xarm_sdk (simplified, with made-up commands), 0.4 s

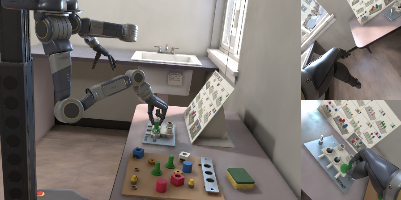R 504 -108 78, 2 1 -100, 99 16 2, 6, tips 16 32 124, 16 62 126, 6 45 62, -10 43 56, -22 41 51. L 244 438 205, 0 0 -100, -100 0 0, 96, tips 15 12 123, 21 -106 124, 4 -106 125, -13 -107 122, -28 -104 102. Base. Camera 305 -1387 556, 12 95 -28, 99 -10 8
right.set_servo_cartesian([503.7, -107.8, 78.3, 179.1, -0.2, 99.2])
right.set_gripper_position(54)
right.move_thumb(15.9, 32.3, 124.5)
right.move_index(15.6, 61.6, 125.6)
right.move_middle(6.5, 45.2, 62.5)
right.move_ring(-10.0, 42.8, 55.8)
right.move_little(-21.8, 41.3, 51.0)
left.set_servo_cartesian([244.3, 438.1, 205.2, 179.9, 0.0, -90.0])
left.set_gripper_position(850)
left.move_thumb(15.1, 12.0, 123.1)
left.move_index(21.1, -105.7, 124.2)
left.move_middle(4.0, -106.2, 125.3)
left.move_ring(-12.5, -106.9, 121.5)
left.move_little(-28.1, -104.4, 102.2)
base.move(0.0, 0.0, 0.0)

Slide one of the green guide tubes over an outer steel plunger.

right.set_servo_cartesian([503.7, -107.5, 79.6, 179.0, -0.2, 99.2])
right.set_gripper_position(98)
right.move_thumb(15.7, 28.6, 124.6)
right.move_index(15.0, 65.2, 125.8)
right.move_middle(6.4, 45.2, 63.2)
right.move_ring(-10.1, 43.0, 55.4)
right.move_little(-21.4, 41.3, 51.1)
left.set_servo_cartesian([244.3, 438.1, 205.2, 179.9, 0.1, -90.0])
